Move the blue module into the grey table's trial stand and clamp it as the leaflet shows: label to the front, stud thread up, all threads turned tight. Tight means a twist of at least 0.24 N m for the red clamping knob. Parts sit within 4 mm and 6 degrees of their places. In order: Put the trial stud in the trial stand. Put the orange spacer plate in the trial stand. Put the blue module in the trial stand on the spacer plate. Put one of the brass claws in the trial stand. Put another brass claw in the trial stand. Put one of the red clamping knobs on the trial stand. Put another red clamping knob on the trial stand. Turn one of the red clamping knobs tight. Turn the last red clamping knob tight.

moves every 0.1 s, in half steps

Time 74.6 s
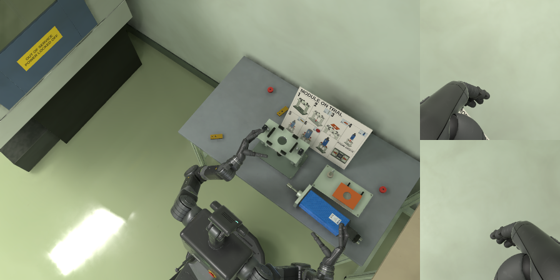C566 R573895314472491596588457522096t515488623i521606624m504606625r487607622l472604602e554987277 L514906415599485507511526404096t515512623i521394624m504394625r487393622l472396602e424983402

R497498500 L497498500
hold
Ri501500500r500489501l500498501
Ri502500500m501500500r500458494l502476507 L499498499
Rm502500500r502436467l506446496
Rm502500500r503448447l507438468
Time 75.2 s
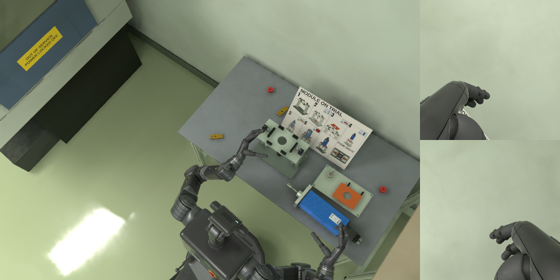C566 R573895314472491596588457522096t515488623i523605624m505606625r488565615l474579609e554987277 L514906415599485507511526404096t515512623i521394624m504394625r487393622l472396602e424983402

Ri501500500r502476454l504461454
Rr501496475l502487462
Rr500500493l500501483
hold
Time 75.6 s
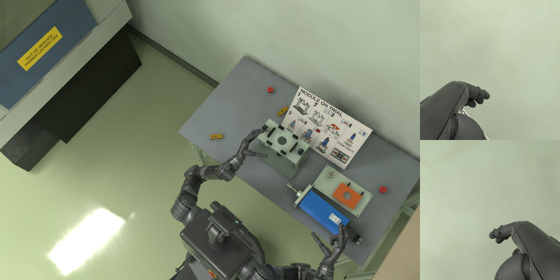C566 R573895314472491596588457522096t515488623i524605624m506606625r490540568l478539562e554987277 L514906415599485507511526404096t515512623i521394624m504394625r487393622l472396602e424983402

R499492499r500500498l501500498e497498483 L497492500e513508485
R497480497e494488456 L496478499e533514457
R496462496501500499500e487474435 L496462496501500499500e548508431
R494448494e486458430 L496446496e554492426
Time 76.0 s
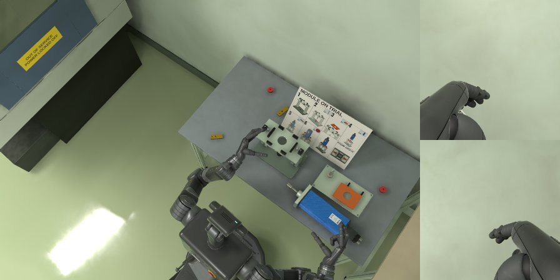C566 R572891314472491595588457522096t515488623i524605624m506606625r490540566l479539560e553984270 L514902415599484506510526404096t515512623i521394624m504394625r487393622l472396602e429984395

R496438496e493446435 L497438497e555476433
R496440499e495444446 L497442500e548466443
R499446501e492446457 L499448501e535464450
R500456503e485452467 L499456501e522464454
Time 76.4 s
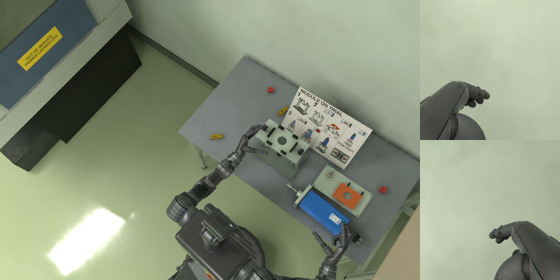C566 R572880313471491595587457522096t515488623i524605624m506606625r490540566l479539560e552973260 L514891414599484506510527404096t515512623i521394624m504394625r487393622l472396602e438978384

R500454503e486452469 L497454503e522460457
R497452503e489448469 L499454501e523458458
R499454501e491450467 L500456503e523458458
R500456503e491450467 L500458503e523458458
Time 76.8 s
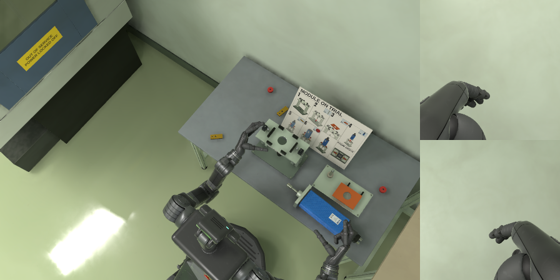C566 R572871314471491595587457522096t515488623i524605624m506606625r490540566l479539560e549964254 L514882414599484506511527404096t515512623i521394624m504394625r487393622l472396602e442971376

R500458503e489450466 L499460504e526458455
R499466504e484456466 L499468504e523462449
R499480504499500501500e481468466 L499480504499500501500e522472448
Re488484476 Le515486463
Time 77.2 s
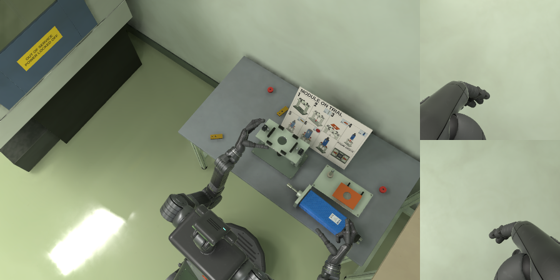C566 R572865314471491595588457522096t515488623i524605624m506606625r490540566l479539560e546955247 L514876415599484506510527404096t515512623i521394624m504394625r487393622l472396602e446963366

hold
L500500503
hold
R499496501 L499498501
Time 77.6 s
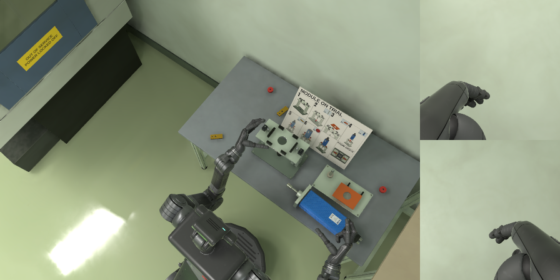C566 R572865314472491595588458522096t515488623i524605624m506606625r490540566l479539560e546955246 L514876415599485507510526404096t515512623i521394624m504394625r487393622l472396602e447963365

hold
R499496501501498501500
R494494506503494506500
R490490510507486513500e503498500
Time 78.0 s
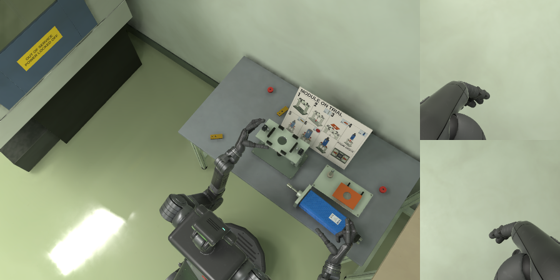C566 R572865314469489595588459524096t515488623i524605624m506606625r490540566l479539560e546955246 L514876415599485506510526404096t515512623i521394624m504394625r487393622l472396602e447963365

R484486512511478520500e504496499
R483484514514472529500e504496499
R481480515516464537500e506496503
R480476517518458544500e507496504
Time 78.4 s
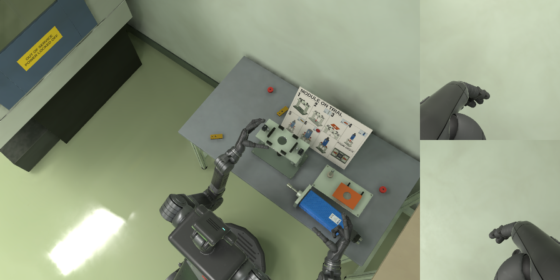C566 R569861316455473585589474539096t515488623i524605624m506606625r490540566l479539560e547954246 L514876415599485506510526404096t515512623i521394624m504394625r487393622l472396602e447963365

R481474518520450553500e507494504
R483472517520444561500e510494504
R490472515520438570500e510494504
R498470516519430580500e511492506
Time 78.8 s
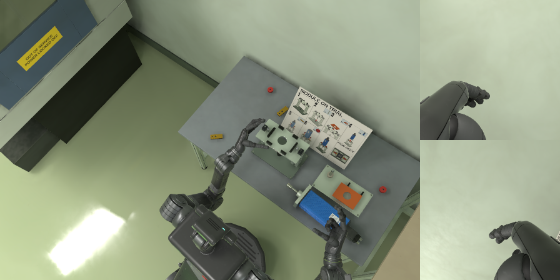C566 R566855318445441559573502569096t515488623i524605624m506606625r490540566l479539560e549953247 L514876415599485507510526404096t515512623i521394624m504394625r487393622l472396602e448963365

R510472519517426587500e511492506
R519476523515422594500e511492506
R531486526513418599500e511492506
R543494533510414608500e511492506
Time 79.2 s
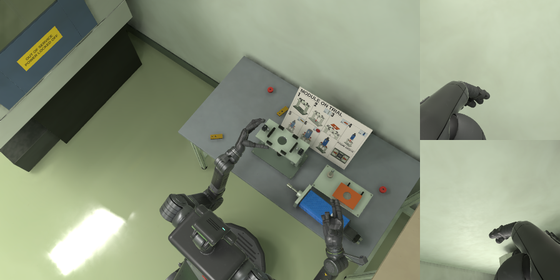C566 R572850321472408527518523596096t515488623i524605624m506606625r490540566l479539560e551952248 L514876415599485507510526404096t515512623i521394624m504394625r487393622l472396602e448963365

R553504540507412613500e511490506
R560516553504410619500e513490507
R563532562504408622500e513490507
R565550573502408626500e511490506
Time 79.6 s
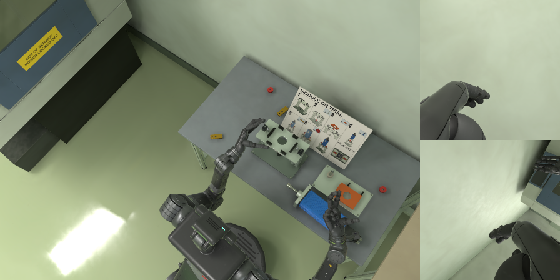C566 R586854331534410526446503584096t515488623i524605624m506606625r490540566l479539560e553950250 L514876415599485507510526404096t515512623i521394624m504394625r487393622l472396602e448963365

R564566580499410629500e511488503
R558580586498414630500
R549596588498418633500
R540606590498424636500
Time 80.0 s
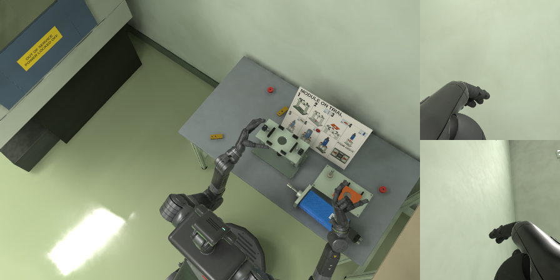C566 R599873349571461558431443546096t515488623i524605624m506606625r490540566l479539560e555948251 L514876415599485507510526404096t515512623i521394624m504394625r487393622l472396602e447963365

R527614585499430634500
R516620579499438634500
R507624574499446634500
R499622565498454630500
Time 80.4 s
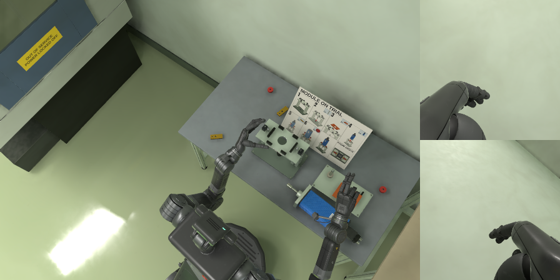C566 R602899365550518585489404527096t515488623i524605624m506606625r490540566l479539560e557946252 L514876415599485507510526404096t515512623i521394624m504394625r487393622l472396602e447963365

R492622555497462626500e511488500
R487618546495470619500e513486499
R484612538494478614500e511488500
R481604529494486606500e508490500
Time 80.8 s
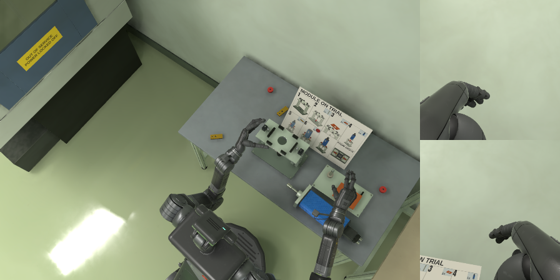C566 R599923374506543590556424533096t515488623i524605624m506606625r490540566l479539560e559944252 L514876415599485507510526404096t515512623i521394624m504394625r487393622l472396602e448963365

R481596521493490599500
R481588515492496586500
R481578510492498578500e504494501
R482570507492500569500e506494500
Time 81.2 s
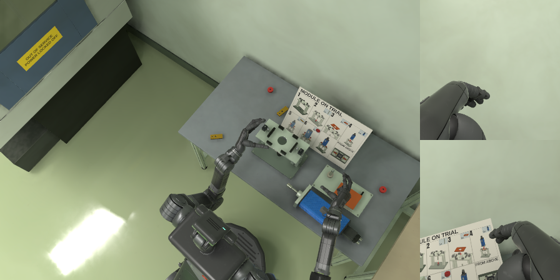C566 R594940377478542588587467538096t515488623i524605624m506606625r490540566l479539560e560943253 L514876415599485507510526404096t515512623i521394624m504394625r487393622l472396602e448963365

R486556503492502558500e509490497
R486546503492504547500e506494500
R489532500494504534500e503494500
R492522500494502523500
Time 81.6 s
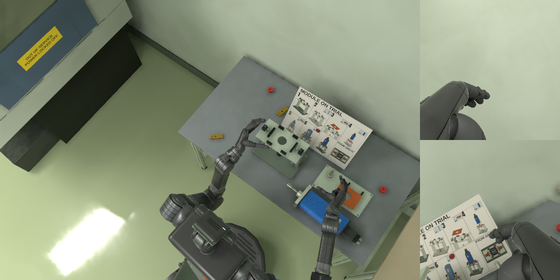C566 R592948377468538587593496536096t515488623i524605624m506606625r490540566l479539560e561942253 L514876415599485507510526404096t515512623i521394624m504394625r487393622l472396602e448963365

R493512498497500514500
hold
R497498500
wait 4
R496496501
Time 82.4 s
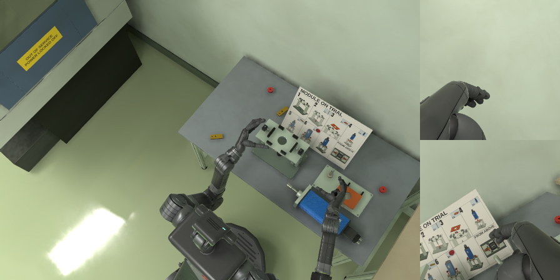C566 R592950377466537586593500537096t515488623i524605624m506606625r490540566l479539560e561941252 L514876415599485506510526404096t515512623i521394624m504394625r487393622l472396602e447963365

R494494500
hold
hold
hold
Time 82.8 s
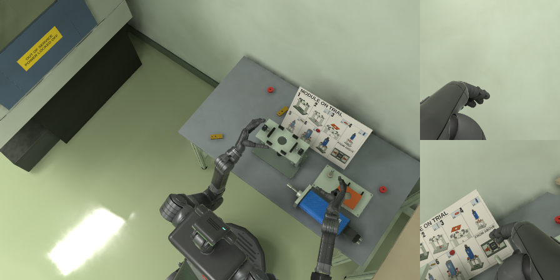C566 R591949377466537586593500537096t515488623i524605624m506606625r490540566l479539560e561941252 L514876415599485506510526404096t515512623i521394624m504394625r487393622l472396602e447963365

R504510507t500504501i500493501m500496500 L491508508499504501500e473504526
R514524517t500509501i500488501m500491500 L486522520496508507500e435504557
R525548532t500511501i500486501m500488500 L475544541496516515500e382498594
R533562543t500513500i500488500m500488500 L469556555493522521500e360488597
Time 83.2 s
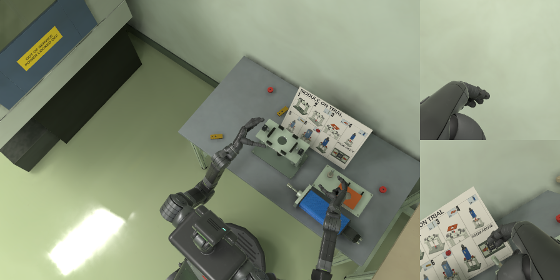C566 R595956381466537586593500537081t515498624i524592626m506596625r490540566l479539560e562942256 L512882419600492500502525403096t515512623i521394624m504394625r487393622l472396602e437963374

R536570546t500512500i500489500m500488500 L465562559493522521500e364480581
R536566543t500513500i500489500m500488500 L468556553493522521500e383474560
R529558539t500507500i500496500m500489500 L472552543494520520500e400472546
R522542529t500506500i500496500m500495500e537432553 L478536532496516513500
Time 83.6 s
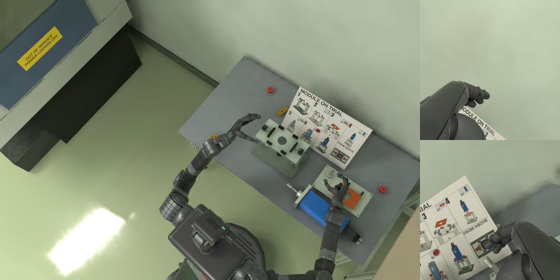C566 R601968390466537586593500537056t515510624i524582626m506582625r490540566l479539560e565937267 L506894429599505486485519403096t515512623i521394624m504394625r487393622l472396602e413959387

R520530517t500499500i500500499m500499500e540422547 L483530522496510510500
R523520506499502499500t500510499i500494499m500496499r500501499l500500499e532430542 L487522518498508507500
R517524506t500502500i500499500m500498500r500501500l500500499 L488522517498508507500
R513522510t500509499i500495500m500495499r500500499 L490520515498508507500
